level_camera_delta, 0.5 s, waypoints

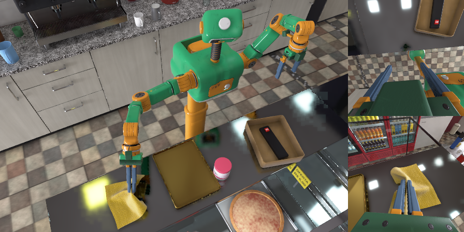R -187 963 388, -3 69 -72, -100 0 4, 5. L 475 837 868, 0 100 0, -90 0 -43, 80. Camera 2183, -2 80 60, 100 3 0

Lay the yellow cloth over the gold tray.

R677495589499500500499 L501500501
